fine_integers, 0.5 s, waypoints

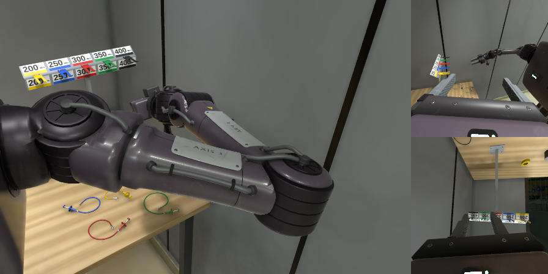R 466 -404 426, 91 9 -41, -15 98 -11, 50. L 457 114 613, -10 -98 -18, -99 10 3, 110. Base. Camera -333 -239 875, 76 -33 -57, -37 -93 5
46589,-40397,42606,-2244,19824,-140,4970,45694,11428,61263,12713,-13689,10328,11000,0,0,0

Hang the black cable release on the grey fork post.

52888,-39272,25381,4592,20733,-2770,4970,45709,11401,61293,12707,-13689,10324,11000,7,-6,2
